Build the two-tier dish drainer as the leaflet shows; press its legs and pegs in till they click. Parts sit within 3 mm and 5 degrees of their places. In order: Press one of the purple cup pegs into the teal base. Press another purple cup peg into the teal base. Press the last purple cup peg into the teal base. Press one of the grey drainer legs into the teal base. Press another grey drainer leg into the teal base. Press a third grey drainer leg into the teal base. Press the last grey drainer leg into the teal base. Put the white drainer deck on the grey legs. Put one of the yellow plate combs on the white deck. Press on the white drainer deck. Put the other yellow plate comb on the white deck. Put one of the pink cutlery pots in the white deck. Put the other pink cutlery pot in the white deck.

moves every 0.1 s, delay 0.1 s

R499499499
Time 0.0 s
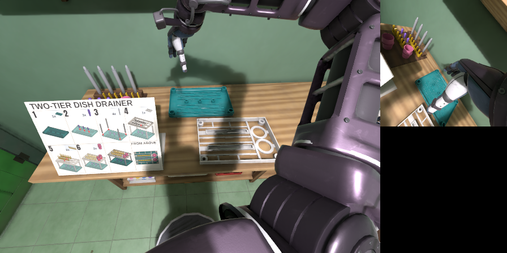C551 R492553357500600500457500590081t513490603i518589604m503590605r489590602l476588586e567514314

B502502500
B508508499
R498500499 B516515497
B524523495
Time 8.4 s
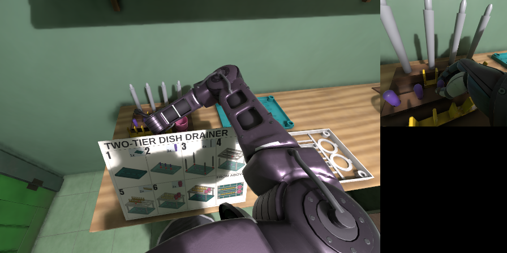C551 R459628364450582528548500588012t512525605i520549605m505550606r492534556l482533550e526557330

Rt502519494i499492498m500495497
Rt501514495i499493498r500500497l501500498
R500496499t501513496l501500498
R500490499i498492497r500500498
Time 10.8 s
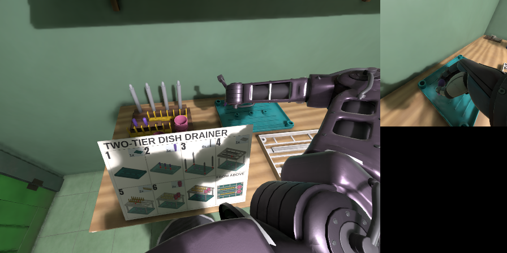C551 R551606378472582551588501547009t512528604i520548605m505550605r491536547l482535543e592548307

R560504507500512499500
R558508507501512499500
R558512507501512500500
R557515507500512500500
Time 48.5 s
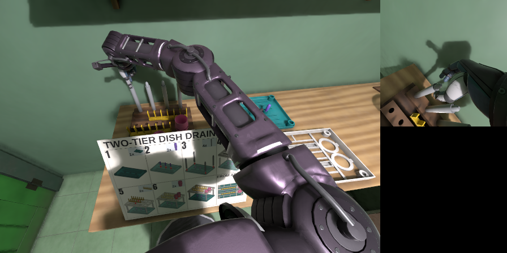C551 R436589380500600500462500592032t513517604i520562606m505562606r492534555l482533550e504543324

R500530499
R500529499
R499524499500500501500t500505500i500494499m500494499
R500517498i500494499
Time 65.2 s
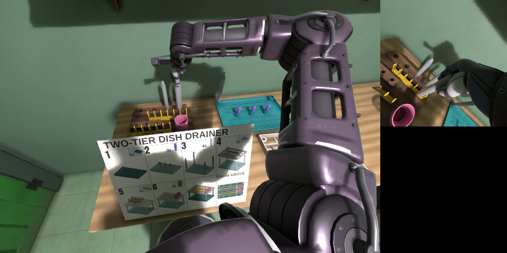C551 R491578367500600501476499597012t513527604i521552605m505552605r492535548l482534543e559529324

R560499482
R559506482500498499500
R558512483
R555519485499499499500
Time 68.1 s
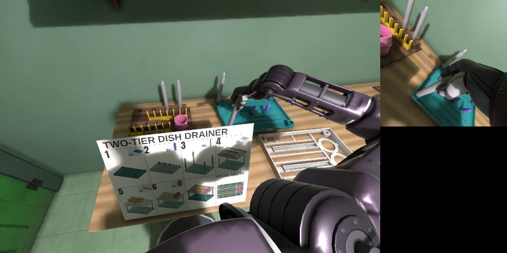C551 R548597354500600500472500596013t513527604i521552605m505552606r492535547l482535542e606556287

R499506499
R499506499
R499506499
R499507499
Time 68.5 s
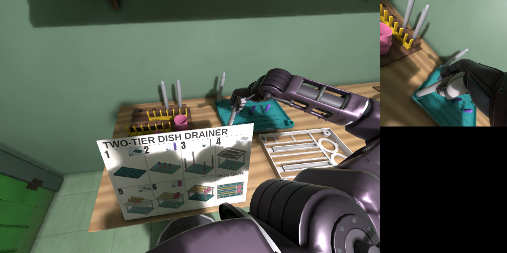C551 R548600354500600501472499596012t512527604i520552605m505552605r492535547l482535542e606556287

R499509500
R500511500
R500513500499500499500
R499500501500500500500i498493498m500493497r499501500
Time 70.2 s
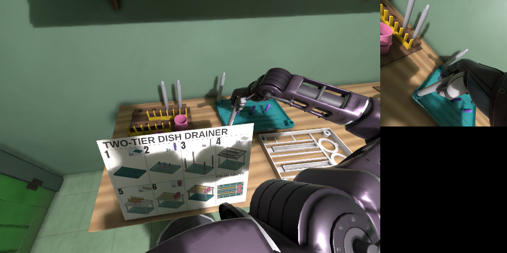C551 R548599354501600501472499596012t512527604i520552605m505551605r491536547l482535542e606556287

hold
hold
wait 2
R499499501499500500500
R500501501
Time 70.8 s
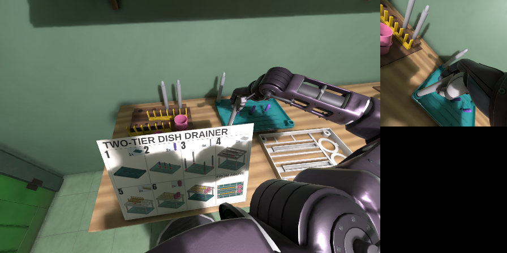C551 R548598353501600501472499596012t512527604i520552605m505551605r491536547l482535542e606556286

R500503501
R499506499
R499506499
R499506499
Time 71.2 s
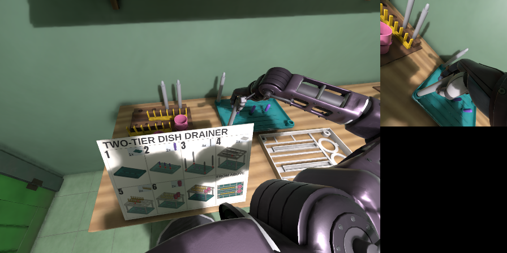C551 R548600354501600500472500596012t512527604i520552605m505551605r491536547l482535542e605556287

R499506500t501515495
R499506500
R499506500
R499506499
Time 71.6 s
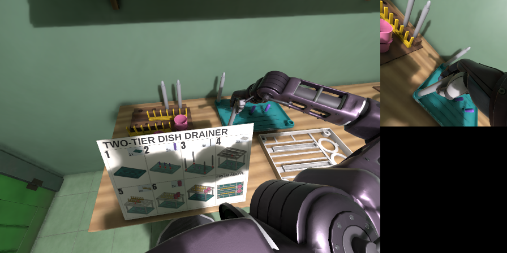C551 R548602354501600500472500596012t512527604i520552605m505551605r491536547l482535542e605556287

R499506499
R499506499
R499506500
R499506500
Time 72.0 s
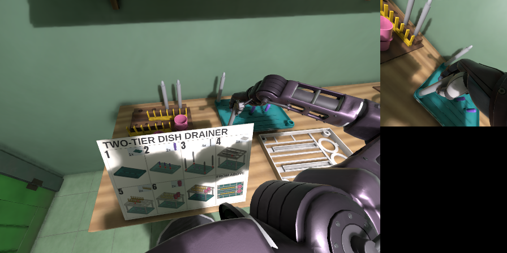C551 R548605354501600500472500596012t511527604i520552605m505552605r491536547l482535542e605556287

R499505500
R499504499
R499504499
R499505499
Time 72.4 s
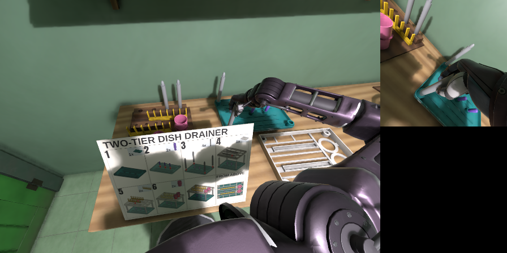C551 R548606354501600500472500596012t511527604i520552605m505551605r491536547l482535542e605556287

R499507500
R499508500
R500510500
R500511500
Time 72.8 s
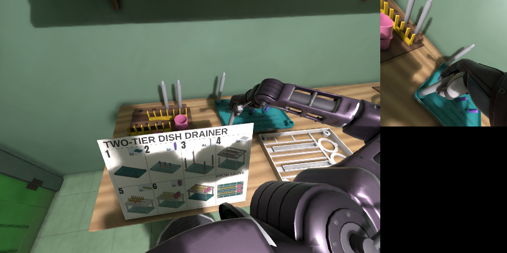C551 R548607355500600501472499596012t511526604i520551605m505551605r491536547l482535542e605556288

R499500501500500500500
R499500501499500500500
hold
hold
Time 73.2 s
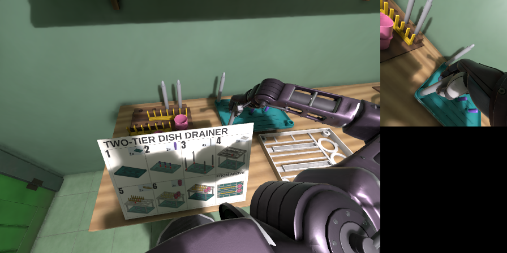C551 R548607354500600501472499596012t511526604i520551605m505551605r491536547l482535542e605556288

hold
hold
R500499500
R500497499
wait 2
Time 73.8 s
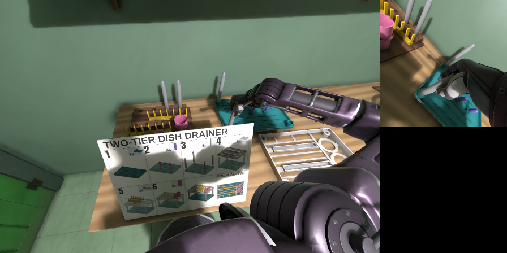C551 R548607354500600500471500596013t511526604i520551605m505551605r491536547l482535542e606556287

Rt502512497i499495499m500495498
Rt501504499i500498499m500498499
R499498500t500499500i500501500m500501500
Rt500497500i500503500m500503500
Rt500496500i499504500m500505500
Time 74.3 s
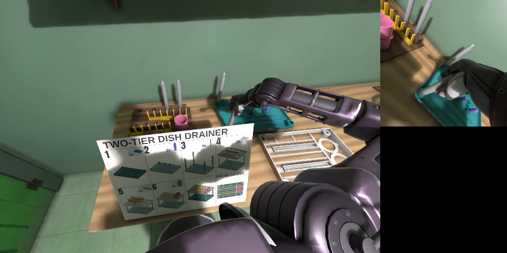C551 R548606354500600500472500596016t512524605i520553605m505552605r491536547l482535542e605556287

Rm500504500
Rm500503500r500500501l500500501
Ri500502500r500498503l500499503
R499499499t501496500i501505500m500505500r501497504l501498505
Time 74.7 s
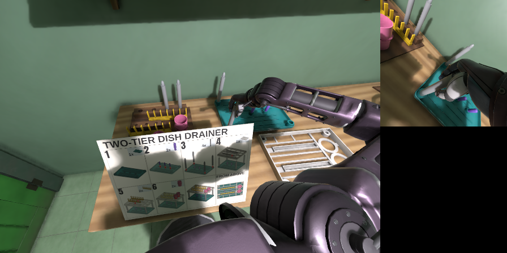C551 R548606354500600500472500596023t512521605i519557605m505557605r491536548l481535543e605556287

R499494499r500500504l500499503
R499486500r500500503l501498503
R499476500t500498500r500500502l501499502
R499467500r500500502l501499502
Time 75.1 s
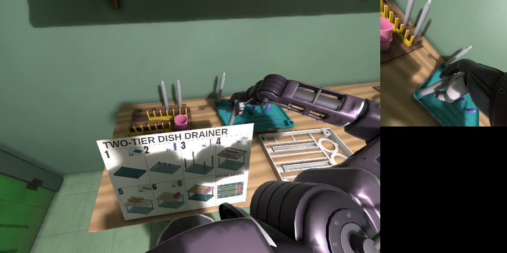C551 R548601354500600500472500596031t512518605i520561605m505561605r492534553l482532548e605556287

R497457500r500500502
R492453500i500501500l500500501
R480454503r500500501l500500501
R468461507499501499500r500500501
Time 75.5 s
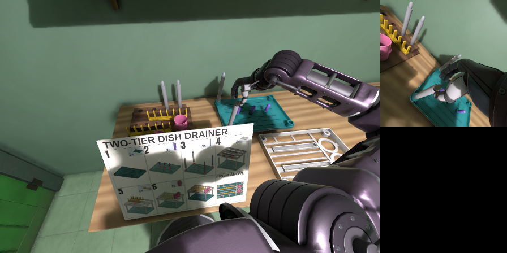C551 R545584354500600501472499596032t512517605i520562605m505562605r492534554l482532549e604553290

R455470512
R446479515e467469542
R442486518
R442489521501501501500
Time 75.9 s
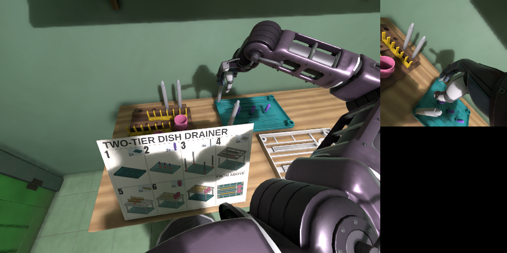C551 R526575360501600500472501596032t512517605i520562605m505562605r492534555l482532550e592541306

R443494522
R443496524e451475531
R443496525e448475527
R444496525501501500500e446481524
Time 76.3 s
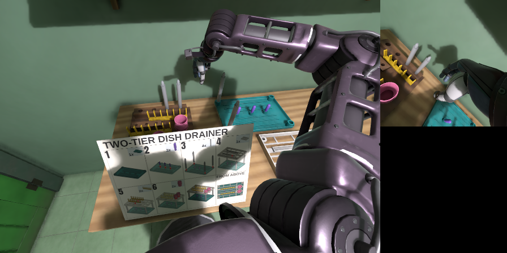C551 R505573369500600500473501596032t512517605i520562605m505562605r492534555l482532550e573531318

R444500525e446490521
R445505525
R448511524501501501500
R452516522
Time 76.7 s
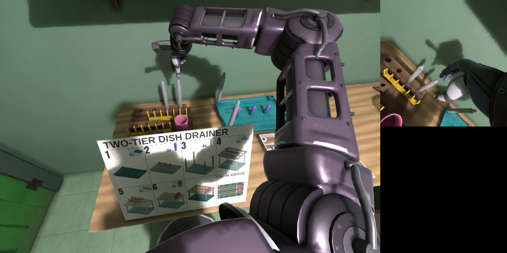C551 R486574378501600499474501597032t512517605i520562605m505562605r492534555l482532550e556528325

R460520518
R471522513
R484519507
R494515503
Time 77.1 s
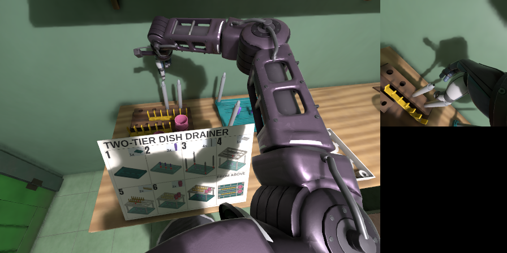C551 R472581384500600500475501597032t512517605i520562605m505562605r492534555l482532550e539532329

R499508500
hold
R499500499
hold
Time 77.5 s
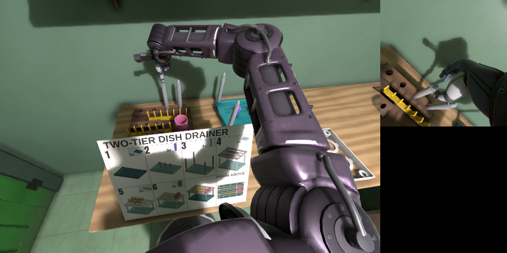C551 R471584385500600500475500597032t512517605i520562605m505562605r492534555l482532550e536535329

hold
R500503498
R500509498
R500517499
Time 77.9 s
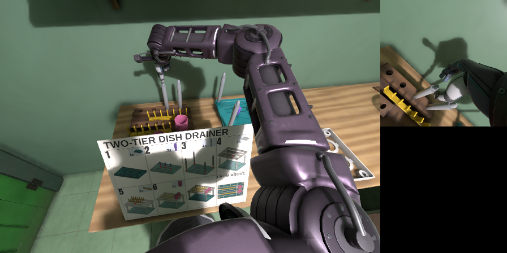C551 R471585385500600500475500597032t512517605i520562605m505562605r492534555l482532550e536535329

R500522500
R500528499
R500530498
R500529498
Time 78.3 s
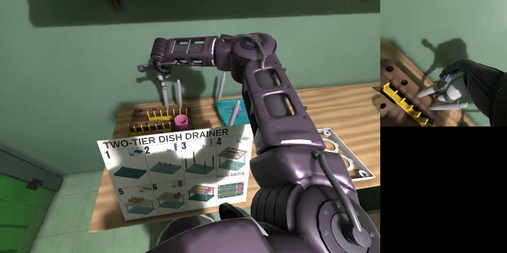C551 R471595385500600500475500597032t512517605i520562605m505562605r492534555l482532550e536539330

R499524499t500505500i500495500m500495500
R499518499
R499511499t500505500i500495500m500495500
R500505498t500505500i500495500m500495500
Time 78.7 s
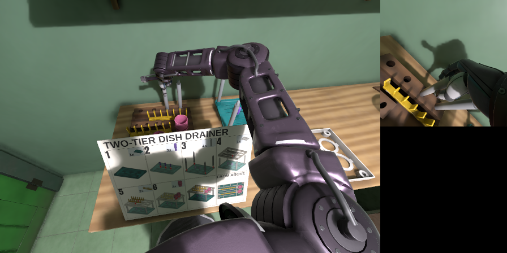C551 R471604385500600500475500597023t512521605i520557605m505557605r492534555l482532550e535545331

R500501498t500504500i500495500m500495500
Rt500504500i500495500m500495500
R500500499t500505500i499495500m500495500
Rt500500499i499494500m500500499
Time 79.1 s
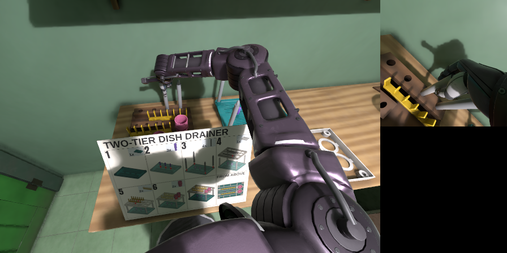C551 R471605385500600500475500597015t512524605i520552606m505552606r492534555l482532550e535545331

Rt500504499i499498500m500498499
Rt501511497i499497498m500496498r500500499l500501499
Rt501514496i499497498m500495498r500500498l501500498
Ri499495498m500495498l501500498
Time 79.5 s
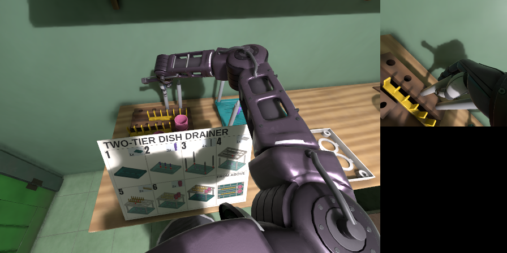C551 R471605385500600500475500597014t512525605i520551606m505552605r492534555l482533549e536545331

Rt501511497m500494498r500500498l501500498
Rr500500498l500500498
R500499498i499494498r500500498l500500498
hold
Rt501512497r500500498l500500498
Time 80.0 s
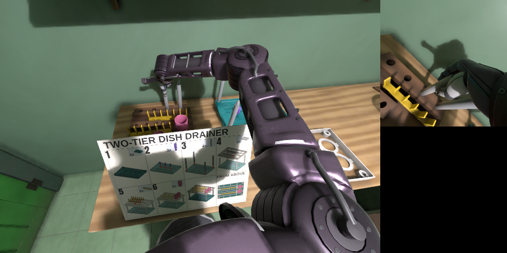C551 R471605385500600500475500597013t512526604i520551605m505552605r492534551l482533546e536545331

Rr500500498
Rt501513496r500500498l500501498
Ri499494498r500501498
R499496498
R499490498
R499481498
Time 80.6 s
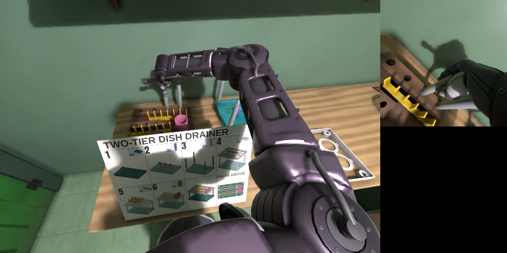C551 R471605385500600500475500597013t512526604i520551605m505552605r492535548l482534544e536545331

R500471499m499493497r500501499l500501499
R502461496500501499500
R507454492500502499500e509473495
R517454485500504500500
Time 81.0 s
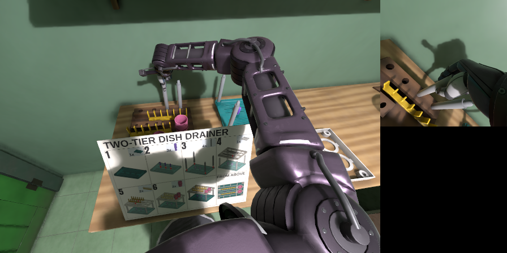C551 R471595385500600500475500597013t512526604i520552605m505552605r492536547l482534543e537540330

R530460479500506500500t501514496i499493498l500501500
R542469476499509500500t501515495i499492497m500492497
R550479478499510500500e545483486
R555487486499511500500e545486484
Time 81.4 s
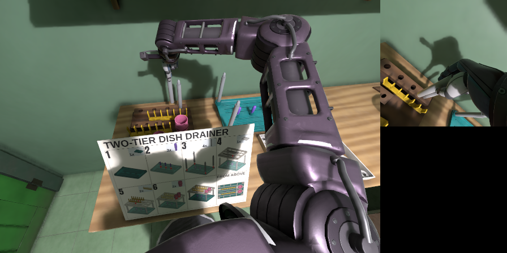C551 R482579378500600501483499599013t512526604i520551605m504551605r492536547l482535543e548530327

R559493497500511499500i499493498e544494484
R559495507500511499500e541503485
R558497514499510499500e535506486
R558497517499511500500
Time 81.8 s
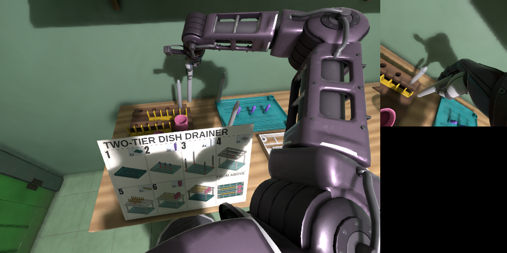C551 R504576377500600501497499600013t512526604i520551605m504551605r492536547l482535543e565528321

R558497518500511500500
R557498519500511499500
R557501521500511499500
R555505523500511500500
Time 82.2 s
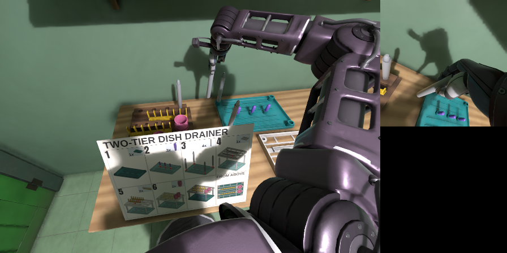C551 R529574385500600500513500599013t512526604i520551605m504551605r492536547l482535543e578532316

R553510524501510500500
R551514524501510499500
R549518523501509499500
R542521520500508499500
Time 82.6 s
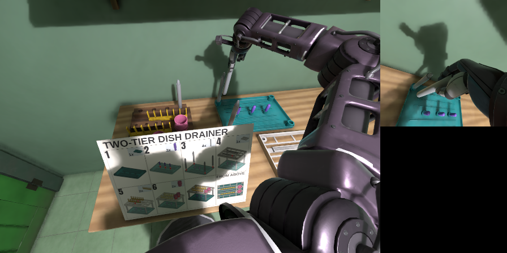C551 R547578393499600500525500597013t512526604i520551605m504551605r492536547l482535543e581535314

R532522516500505500500
R519520511501503500500
R509517505
R503511501
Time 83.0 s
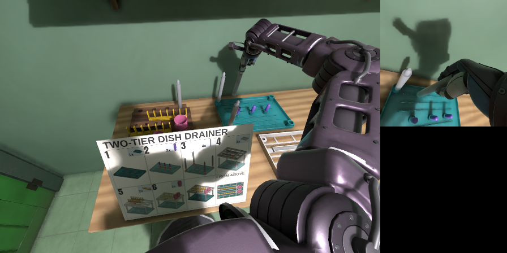C551 R561587400499600499533501595013t512526604i520551605m504551605r492536547l482535543e580540315

hold
hold
hold
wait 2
B499497499
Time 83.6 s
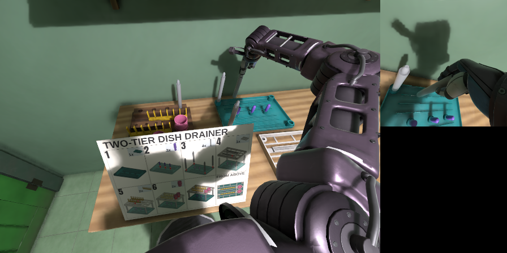C551 R562590401500600500533500594013t512526604i520551605m504551605r492536547l482535543e581541316

B497489496
B494477493
B490465489
B487455486
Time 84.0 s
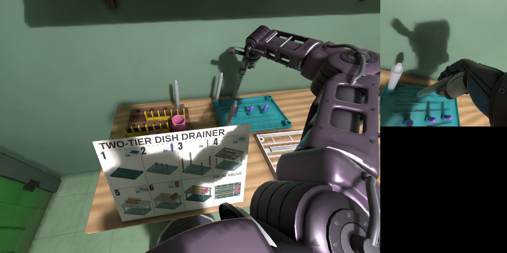C551 R563589401500600500533500594013t512526604i520551605m504551605r492536547l482535543e582541316

B486450483
B485448483
B485449483
B486452485
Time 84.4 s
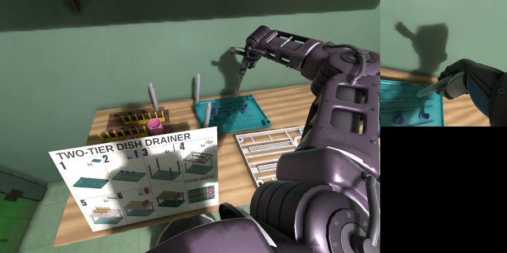C551 R562590401499600500533500594013t512526604i520551605m504551605r492536547l482535543e580541315

B489460487
Rt500514495i498492497 B492471490
B496483494
hold
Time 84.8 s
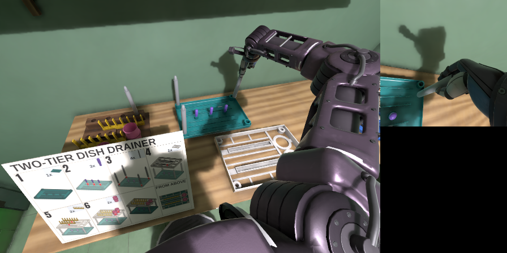C551 R561590401499600500533500594013t512526604i520551605m504551605r492536547l482535543e579541315

hold
hold
hold
hold
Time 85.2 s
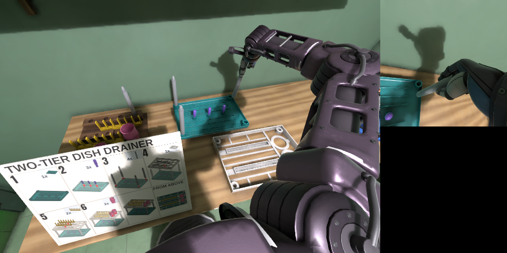C551 R562589401500600500533500594013t511526604i520551605m504551605r492536547l482535543e581541316

hold
hold
hold
R499494500
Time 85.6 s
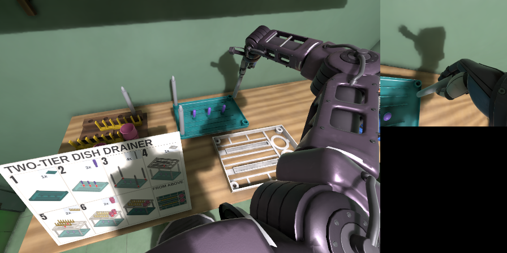C551 R562590401500600500533500594013t511526604i520551605m504551605r492536547l482535543e580541316

R499489503
R498486511
R496488519500501500500
R495499524
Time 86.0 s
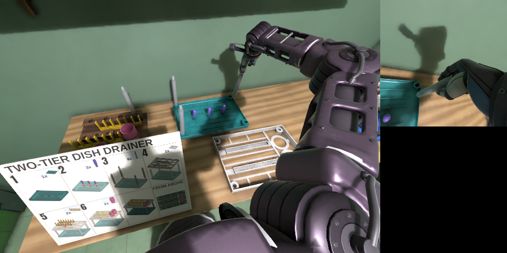C551 R562587403500600500533500594013t511526604i520551605m504551605r492536547l482535543e578540317

R494511524
R495522518
R497525511501501499500
R499522504
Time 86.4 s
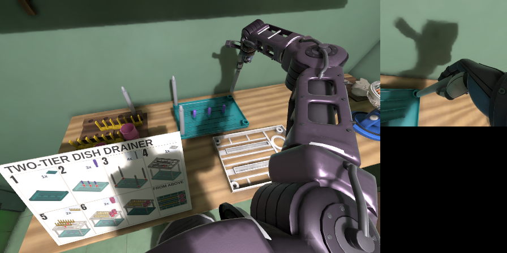C551 R560591412500600499534501594013t511526604i520551605m504551605r492536547l482535543e566543324

R499514500
R500508498
R500504498
R500502499t502515496
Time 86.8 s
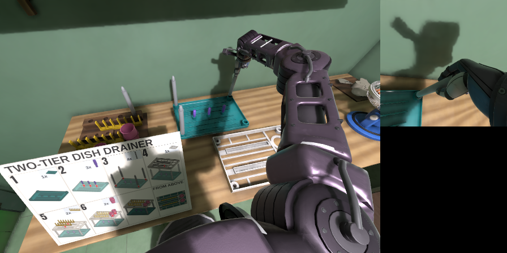C551 R560597413500600500534500594013t511526604i520551605m504551605r492536547l482535543e565546325

R499500499
hold
R499499498
hold
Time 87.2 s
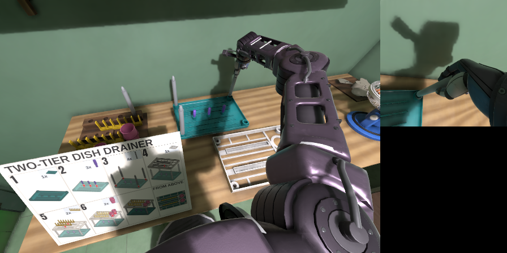C551 R560598414500600500535500594013t512526605i520551605m504551605r492536547l482535543e565546325

hold
hold
R499501498499500499500
R499502498499500498500
R499502498
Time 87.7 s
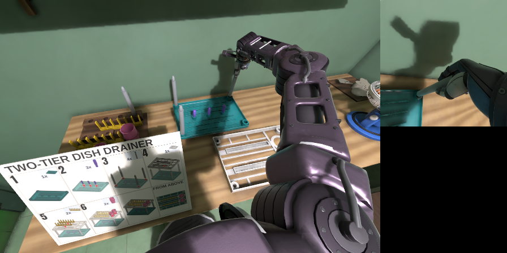C551 R560598413501600499535500594013t512526605i520551605m504551605r492536547l482535543e565546325

R499502498
R499503498
R500504498
R500505498
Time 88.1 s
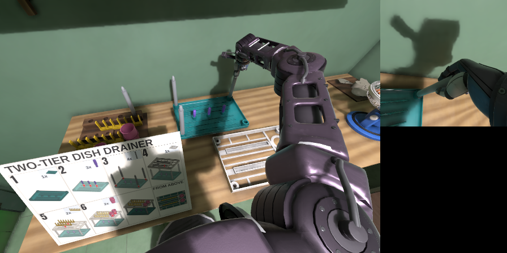C551 R560600413502600499535500594013t512526605i520551605m504551605r492536547l482535543e564547325

R499505498
R499505498
R499505498
R500505499
